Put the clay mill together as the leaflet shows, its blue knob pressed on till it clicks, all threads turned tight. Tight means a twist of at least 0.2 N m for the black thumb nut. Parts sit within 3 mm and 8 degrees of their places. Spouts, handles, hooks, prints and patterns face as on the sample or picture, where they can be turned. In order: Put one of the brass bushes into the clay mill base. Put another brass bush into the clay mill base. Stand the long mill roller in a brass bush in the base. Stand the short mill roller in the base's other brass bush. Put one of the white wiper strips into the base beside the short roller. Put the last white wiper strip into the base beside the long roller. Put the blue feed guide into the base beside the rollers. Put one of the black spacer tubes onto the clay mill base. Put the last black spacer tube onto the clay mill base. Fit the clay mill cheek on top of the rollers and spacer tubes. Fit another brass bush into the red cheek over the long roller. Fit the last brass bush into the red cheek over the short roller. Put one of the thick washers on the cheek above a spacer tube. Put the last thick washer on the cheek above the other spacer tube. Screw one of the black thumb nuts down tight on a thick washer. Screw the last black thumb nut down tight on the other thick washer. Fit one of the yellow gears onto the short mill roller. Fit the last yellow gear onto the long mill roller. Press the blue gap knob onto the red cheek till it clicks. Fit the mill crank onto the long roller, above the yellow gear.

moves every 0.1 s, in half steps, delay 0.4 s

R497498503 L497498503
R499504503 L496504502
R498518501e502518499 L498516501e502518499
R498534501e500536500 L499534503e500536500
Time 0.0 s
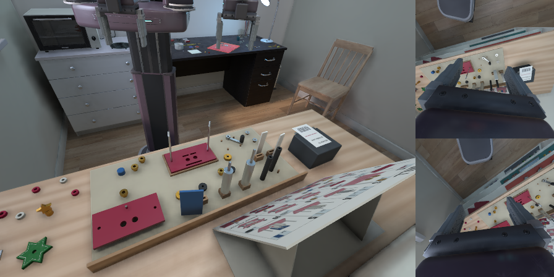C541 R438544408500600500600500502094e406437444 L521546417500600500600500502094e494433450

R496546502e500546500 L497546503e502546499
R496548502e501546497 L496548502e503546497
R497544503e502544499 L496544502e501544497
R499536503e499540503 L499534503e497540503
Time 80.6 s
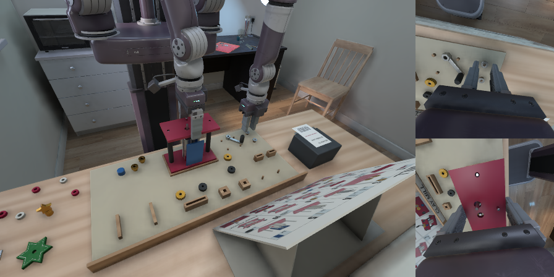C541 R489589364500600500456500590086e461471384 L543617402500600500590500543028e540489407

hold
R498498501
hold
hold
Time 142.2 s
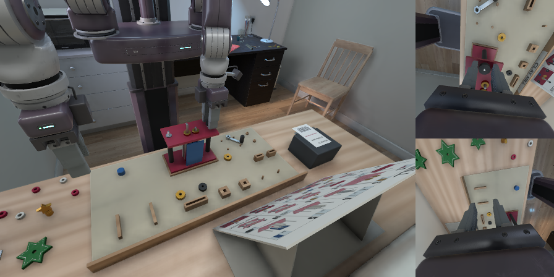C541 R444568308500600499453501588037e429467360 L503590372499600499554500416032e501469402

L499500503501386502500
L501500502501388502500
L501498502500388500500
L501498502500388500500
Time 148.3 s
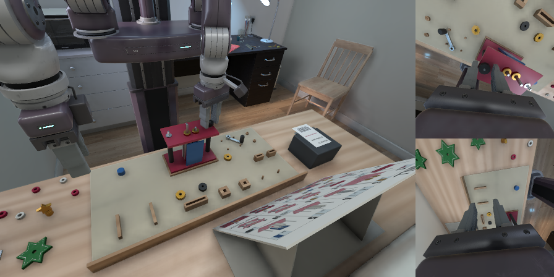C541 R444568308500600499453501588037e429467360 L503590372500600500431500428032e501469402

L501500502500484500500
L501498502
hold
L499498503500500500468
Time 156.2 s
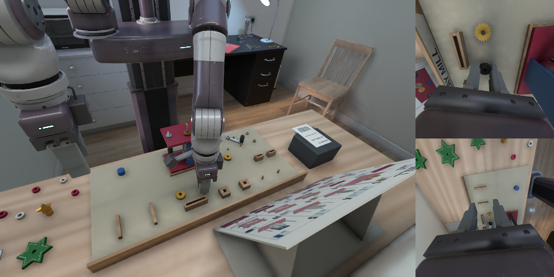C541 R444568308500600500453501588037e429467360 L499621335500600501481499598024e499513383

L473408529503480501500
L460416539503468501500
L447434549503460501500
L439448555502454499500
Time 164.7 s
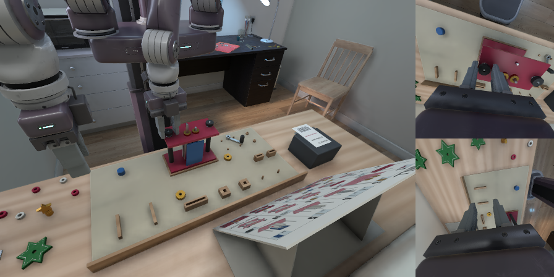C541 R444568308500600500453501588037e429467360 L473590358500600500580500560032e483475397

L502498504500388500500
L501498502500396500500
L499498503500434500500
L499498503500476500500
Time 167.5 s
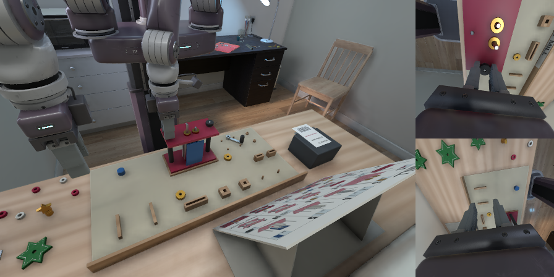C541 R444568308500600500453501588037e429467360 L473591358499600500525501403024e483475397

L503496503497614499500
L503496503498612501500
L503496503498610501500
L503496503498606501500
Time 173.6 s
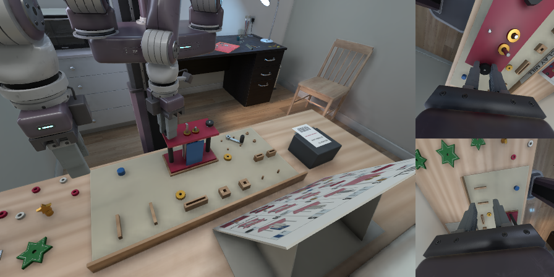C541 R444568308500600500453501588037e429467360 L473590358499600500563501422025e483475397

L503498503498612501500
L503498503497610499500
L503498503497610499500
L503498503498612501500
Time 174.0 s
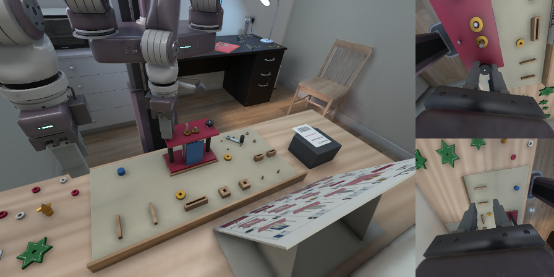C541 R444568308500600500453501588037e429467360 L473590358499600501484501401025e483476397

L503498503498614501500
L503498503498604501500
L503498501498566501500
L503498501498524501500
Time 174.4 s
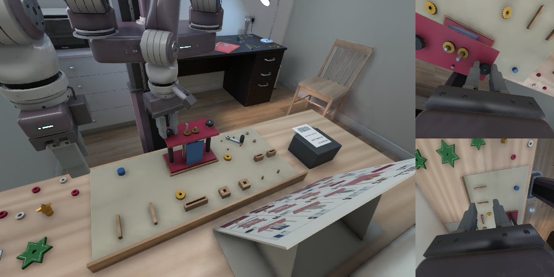C541 R444568308500600500453501588037e429467360 L473590358500600501416500445025e483476397

hold
hold
L503498501498480501510
L503498501498456501507
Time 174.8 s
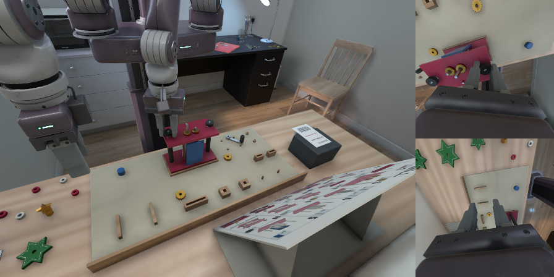C541 R444568308500600499453501588037e429467360 L473590358500600501400500503025e483476397

L502498504498424501500
L500498504501400502500
L499498503501390502500
L501498502500388500500
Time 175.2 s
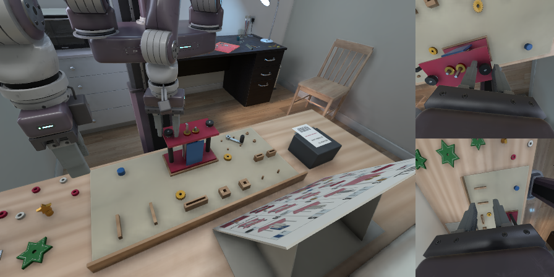C541 R444568308500600499453501588037e429467360 L473590358500600500400500494035e483476397

L501498502502388499500
L502498504502388499500
L502498504500388500500
L501498502500388500500
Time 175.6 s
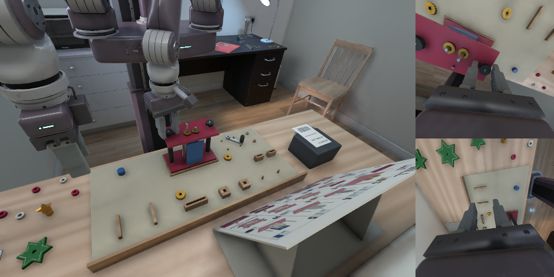C541 R444568308500600500453501588037e429467360 L473590358499600500430499429032e483476397

L501498502500388500500
L501498502500390500500
L500498504500386500500
L500498504500388500500
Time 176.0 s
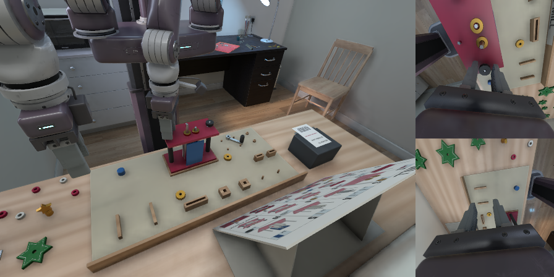C541 R444568308500600500453501588037e429467360 L473590358499600500506500400032e483475397

L501498502501388502500
L501498502501388502500
L502500504502388499500
L502500504502388499500
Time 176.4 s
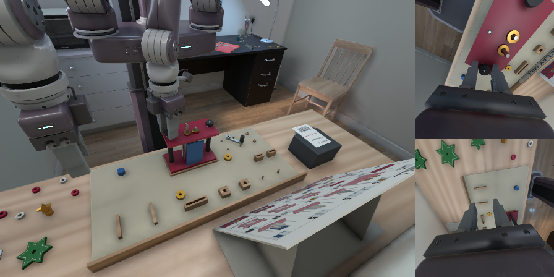C541 R444568308500600500453501588037e429467360 L473590358500600500578500438032e483475397

L501498502500388500500
L501496502498386501500
L501498502500388500500
L502498504500388500500
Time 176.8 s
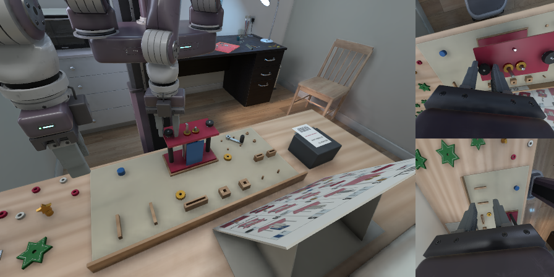C541 R444568308500600499453501588037e429467360 L474590358500600501599500516032e483476397

L499498503500388500500
L499498503500390500500
L502498504500390500500
L501498502500398500500
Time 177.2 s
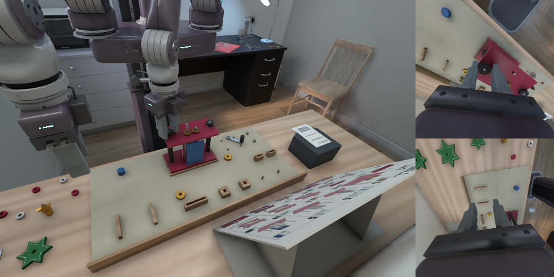C541 R444568308500600499453501588037e429467360 L474590358500600501553499585032e483476397

L501498502500434500500
hold
hold
hold
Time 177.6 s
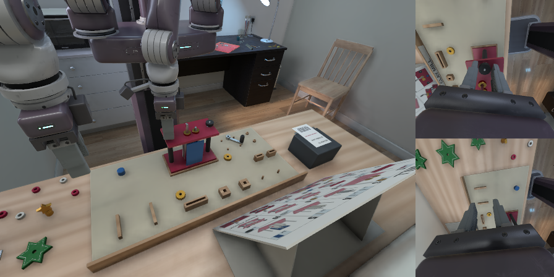C541 R444568308500600500453501588037e429467360 L473590358500600501475499597032e483476397

L502498504498520501468
L502498504498544501500
L501498502500574500500
L502498504500598500500
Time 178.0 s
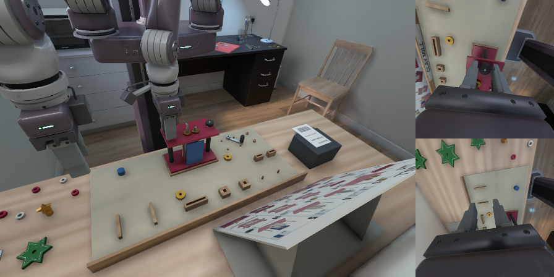C541 R444568308500600500453501588037e429467360 L473590358500600501456499590032e483476397

L502498504498608501500
L502498504498610501500
L502498504498614501500
L502498504498612501500
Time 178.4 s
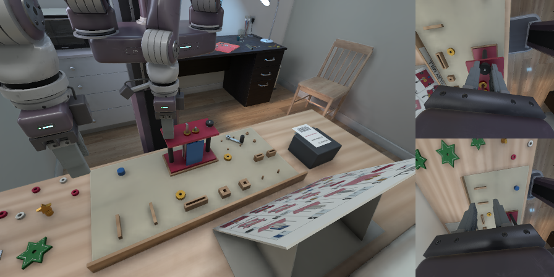C541 R444568308500600500453501588037e429467360 L473590358500600500496500600025e483476397

L502498504498612501500
L502498504498612501500
L502498505498612501500
L502498505498612501500
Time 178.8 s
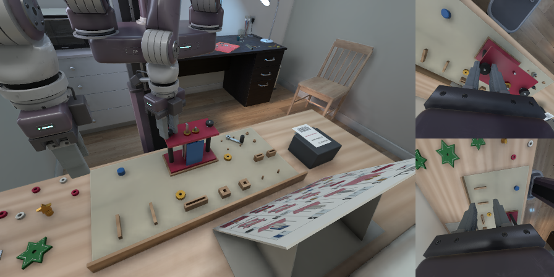C541 R444568308500600500453501588037e429467360 L473590358499600501571500570025e483476397

L502498505500612500500
L502498505500614500500
L502498505500614500500
L502498505500612500500
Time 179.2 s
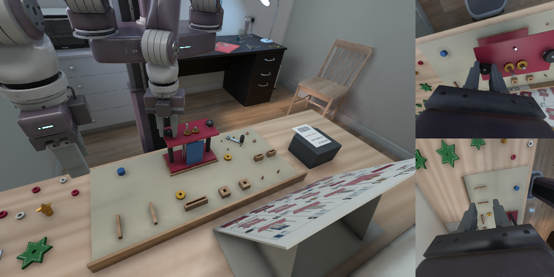C541 R444568308500600500453501588037e429467360 L473590358499600500600501495025e483476397

L504498505500610500500
L504498505498612501500
L504498505498612501500
L503498503497610499500
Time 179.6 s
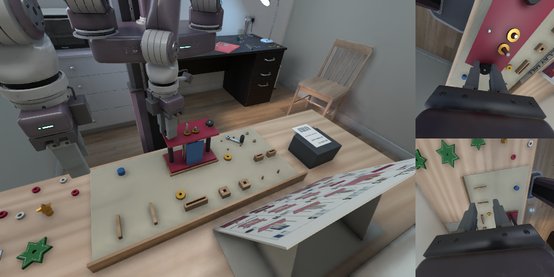C541 R444568308500600500453501588037e429467360 L473590358499600500562501422025e483476397

L503498503497612499500
L503498503497612499500
L503498503497612499500
L503498503498612501500
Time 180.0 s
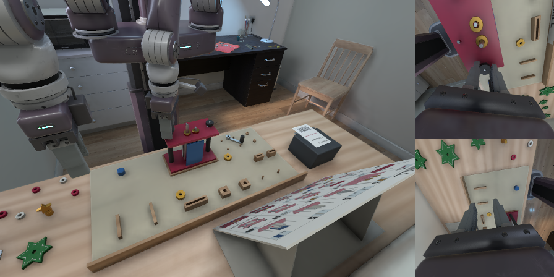C541 R444568308500600500453501588037e429467360 L473590358499600501484501401025e483476397

L503498503498612501500
L503498503498606501500
L503498501498566501500
L503498501498524501500
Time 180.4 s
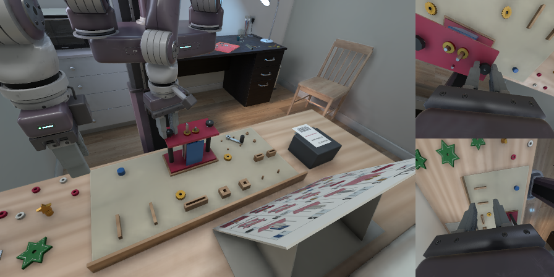C541 R444568308500600499453501588037e429467360 L473590358500600501416500445025e483476397

hold
hold
L503498501498480501510
L503498501498456501507
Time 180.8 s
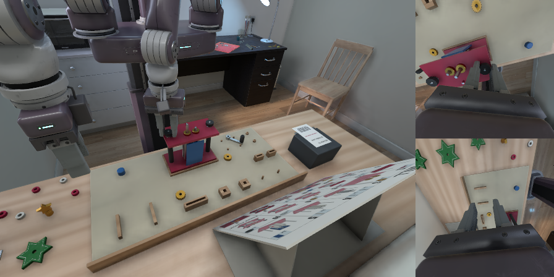C541 R444568308500600499453501588037e429467360 L473590358500600501400500503025e483476397

L502498504500424500500
L500498504500400500500
L499498503500390500500
L499498503500388500500
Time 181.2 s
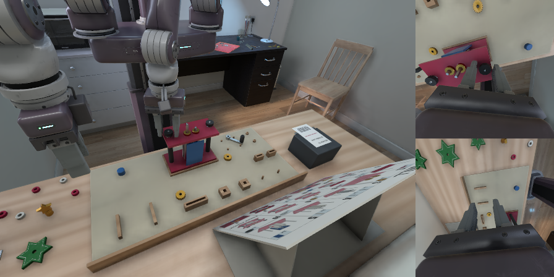C541 R444568308500600499453501588037e429467360 L473590358500600500400500494035e483476397

L501498502500388500500
L502498504500388500500
L502498504500388500500
L502498504500388500500
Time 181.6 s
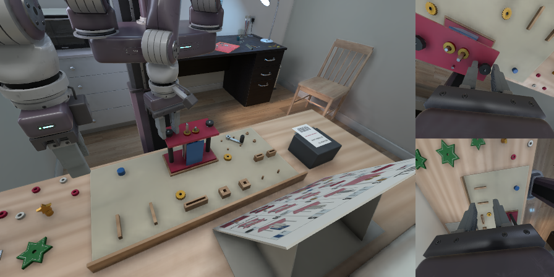C541 R444568308500600500453501588037e429467360 L473590358500600500429500429032e483476398

L501498502501388502500
L501498502501386502500
L501498502500388500500
L502498504502390499500
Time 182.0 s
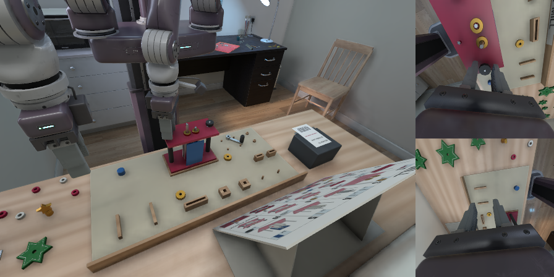C541 R444568308500600500453501588037e429467360 L473590358500600500505500400032e483476398

L500498504502390499500
L501500502500386500500
L501500502500388500500
L502498504500388500500
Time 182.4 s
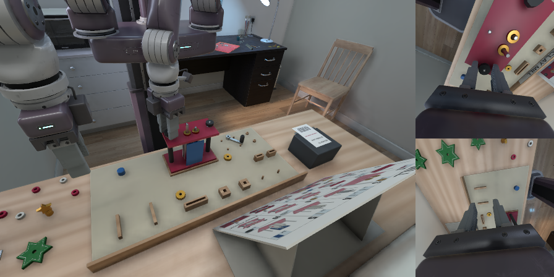C541 R444568308500600500453501588037e429467360 L473590358500600500578500437032e483476398

L502498504500388500500
L499498503500388500500
L499498503500388500500
L501498502500386500500
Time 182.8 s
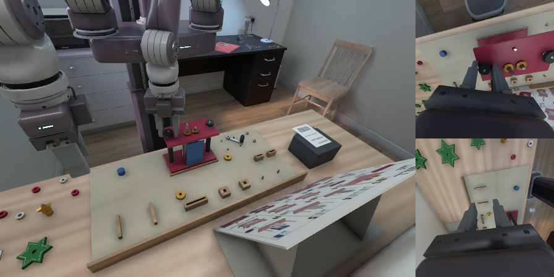C541 R444568308500600500453501588037e429467360 L473590358500600501599500515032e483476397

L502498504500388500500
L502498504500390500500
L501498502498396501500
L501498502498410501500
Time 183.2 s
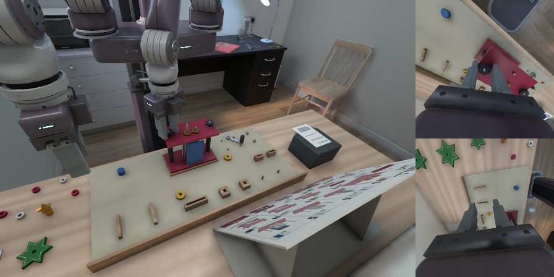C541 R444568308500600499453501588037e429467360 L473590358500600501554499584032e483476397

L502498504500446500500
hold
hold
L501498502500500500500
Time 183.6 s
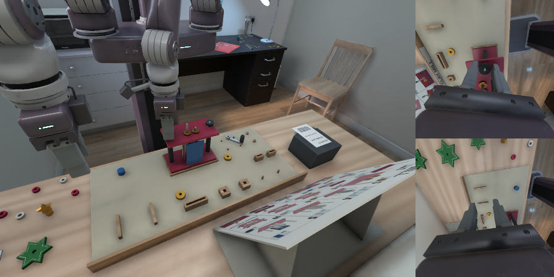C541 R444568308500600500453501588037e429467360 L473590358499600500478500598032e483476397

hold
L499498503500500500468
hold
hold
hold
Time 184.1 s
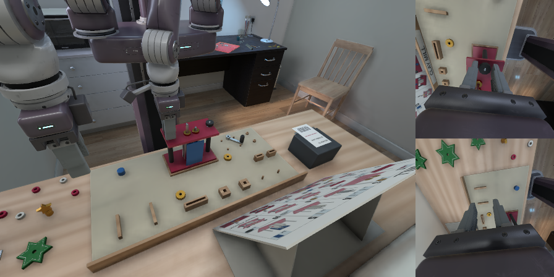C541 R444568308500600500453501588037e429467360 L474590358500600500463499593032e483476397

L501498502498504501500
L501498502498528501500
L501498502498556501500
L501498502498582501500
L502498504498600501500
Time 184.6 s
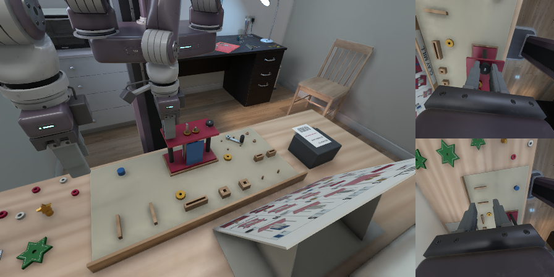C541 R445568308500600500453501588037e429467360 L473590358500600501463499593024e483476397

L500498504498610501500
L500498504498614501500
L500498504498612501500
L500498504498612501500
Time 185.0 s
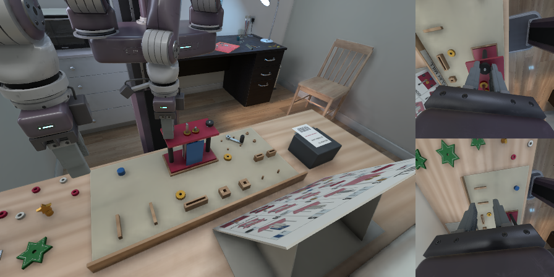C541 R444568308500600500453501588037e429467360 L473590358499600501500499600024e483476397

L500498504498612501500
L502498505500614500500
L502498505500612500500
L502498505500612500500
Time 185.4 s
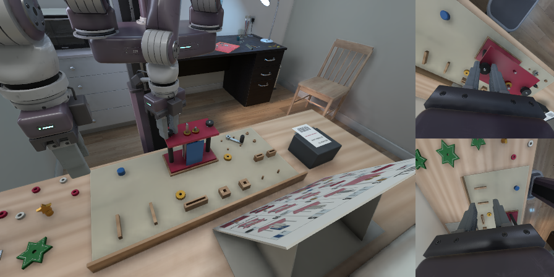C541 R444568308500600500453500588037e429467360 L473590358500600500574500568024e483476397

L502498505500612500500
L502498505500614500500
L502498505500614500500
L504498505498612501500
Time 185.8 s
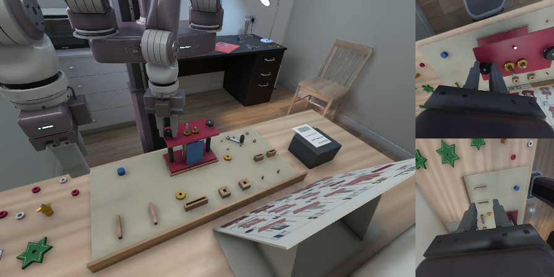C541 R444568308500600500453501588037e429467360 L473590358500600500600500491024e483476397

L504498505498612501500
L504498505499612498500
L504498505499612498500
L503498503497610499500
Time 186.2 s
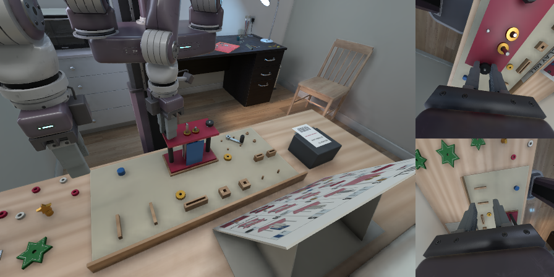C541 R444568308500600500453501588037e429467360 L473590358499600501560501420024e483476397

L503498503498612501500
L503498503498614501500
L503498503498612501500
L503498503498606501500
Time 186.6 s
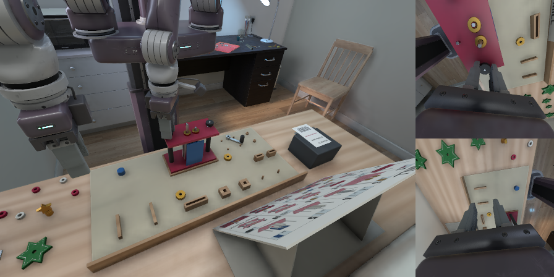C541 R444568308500600500453501588037e429467360 L473590358499600501480501402024e483476397

L503498501498566501500
L503498501498526501500
hold
hold
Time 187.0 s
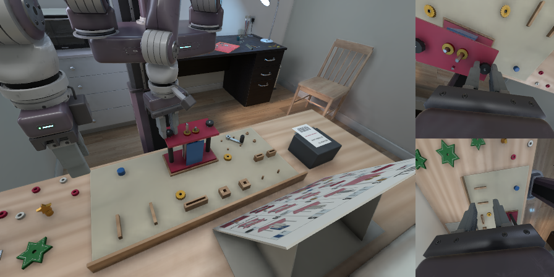C541 R444568308500600499453501588037e429467360 L473590358500600501414500449024e483476397

L503496501498500501510
L503496501498500501508
hold
hold
